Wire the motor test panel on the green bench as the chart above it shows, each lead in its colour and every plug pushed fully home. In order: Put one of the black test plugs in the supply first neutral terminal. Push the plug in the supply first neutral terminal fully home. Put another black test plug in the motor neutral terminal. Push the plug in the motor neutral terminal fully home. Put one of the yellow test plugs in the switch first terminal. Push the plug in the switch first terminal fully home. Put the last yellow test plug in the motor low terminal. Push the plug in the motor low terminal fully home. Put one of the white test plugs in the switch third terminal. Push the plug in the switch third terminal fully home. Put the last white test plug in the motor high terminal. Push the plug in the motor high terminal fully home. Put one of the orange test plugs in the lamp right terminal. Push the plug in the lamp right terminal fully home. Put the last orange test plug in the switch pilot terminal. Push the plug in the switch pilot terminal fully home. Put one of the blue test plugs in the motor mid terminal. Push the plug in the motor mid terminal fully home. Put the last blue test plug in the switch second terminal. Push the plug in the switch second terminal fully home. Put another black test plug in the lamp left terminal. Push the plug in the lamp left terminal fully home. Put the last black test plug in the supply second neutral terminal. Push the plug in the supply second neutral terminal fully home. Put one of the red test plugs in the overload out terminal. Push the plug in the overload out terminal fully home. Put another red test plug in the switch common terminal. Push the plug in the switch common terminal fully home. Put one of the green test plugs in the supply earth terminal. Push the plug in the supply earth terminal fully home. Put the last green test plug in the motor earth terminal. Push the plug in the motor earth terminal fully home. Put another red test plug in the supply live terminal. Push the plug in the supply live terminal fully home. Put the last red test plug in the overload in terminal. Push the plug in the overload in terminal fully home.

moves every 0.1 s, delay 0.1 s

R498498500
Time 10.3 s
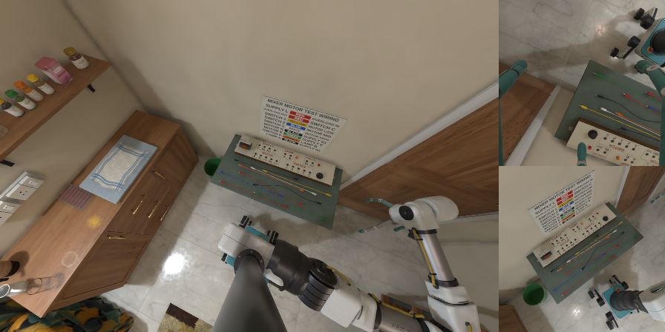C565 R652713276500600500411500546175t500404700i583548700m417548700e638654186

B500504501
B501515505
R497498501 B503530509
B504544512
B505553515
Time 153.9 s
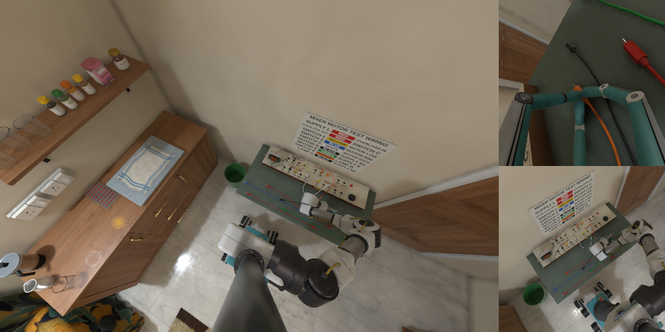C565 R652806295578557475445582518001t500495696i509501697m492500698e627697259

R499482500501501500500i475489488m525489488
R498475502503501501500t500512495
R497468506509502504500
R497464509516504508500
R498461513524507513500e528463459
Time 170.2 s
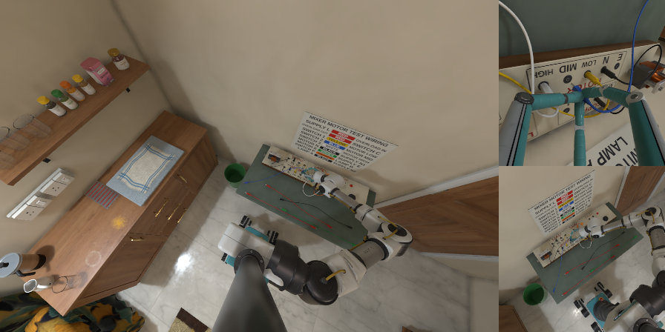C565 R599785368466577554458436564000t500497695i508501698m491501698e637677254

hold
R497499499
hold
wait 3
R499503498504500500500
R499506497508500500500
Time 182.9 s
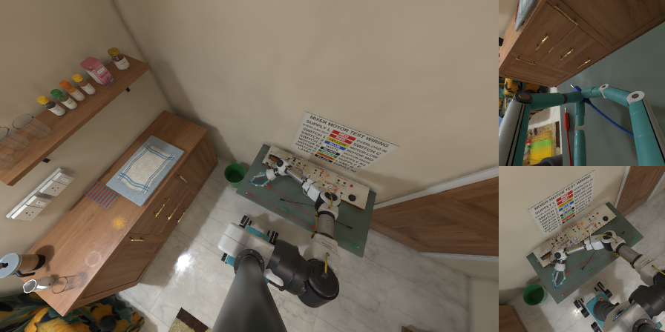C565 R508796354421561489560580509001t500496695i508501697m492501697e594703292

R564469484506499483500
R564470484507498480500i477493490m524493489e548437486
R562472485508498476500e538431491
R560475486508497474500t500509496e528428493
R557477487508497471500i477494490e518432496
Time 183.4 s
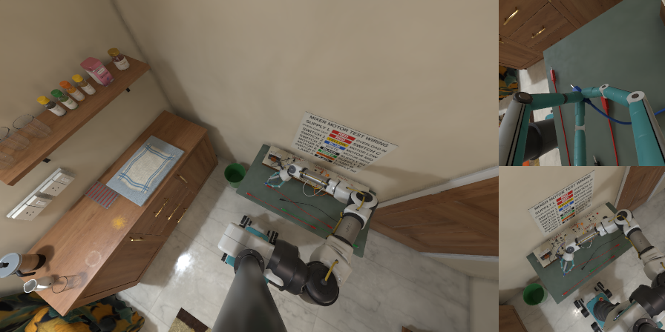C565 R537785348443582496580557518001t500496695i508501697m492501697e617677286

R554479488509497470500e515449491
R552481489509497468500m523492490e516469484
R551483489509497468500e515489482
R551484491509496467500e515505480
R552485494509496467500e512511483
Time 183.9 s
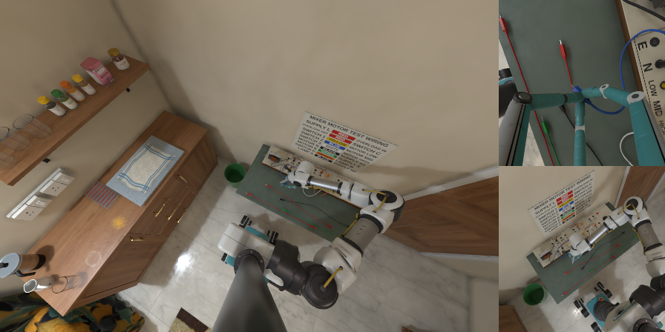C565 R565778343486599507596512527000t500497694i508501697m492501697e626657281

R553487495508497467500e511517483
R556488495508497468500e508518486
R559490496507497470500e508518485
R563492497506497472500e509523481
R568494499505498474500e510519479
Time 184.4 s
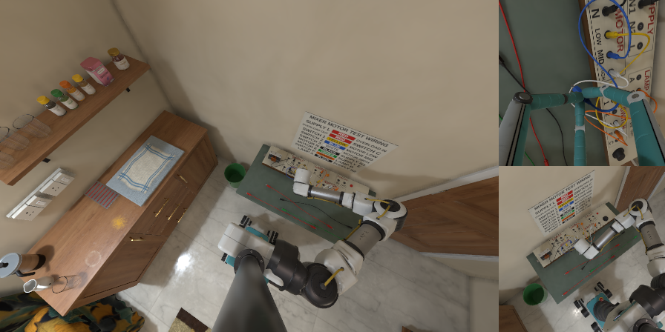C565 R594773342532593519588464531000t500497694i508501697m492501697e630663274

R571498501504499477500e510522476
R571504504503499480500e508519479
R567511508503499484500i478491490m522491490e506516483
R557520510502499490500e502513491
R544527511e500519491
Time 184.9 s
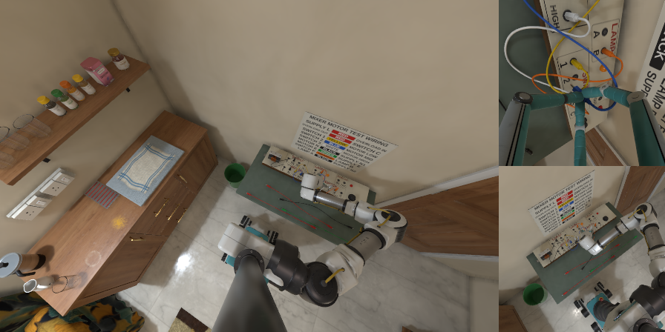C565 R626773345558578524572437530000t500497694i508501697m492501697e634671266

R527529509e497525493
R514526506
R505516503
R501507501
hold
